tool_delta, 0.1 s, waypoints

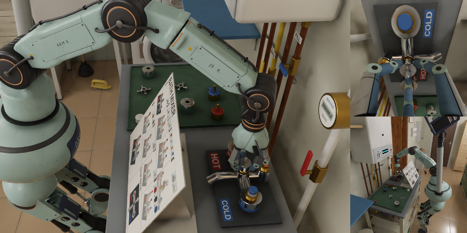R 197 721 611, 0 100 0, -89 0 46, 30, tips 0 -24 146, 18 10 147, -21 12 146. Base. Camera 827, 0 66 75, 100 0 0

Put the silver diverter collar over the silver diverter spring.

R499501507501500575485t500507497i492495496m508496497 B499500500
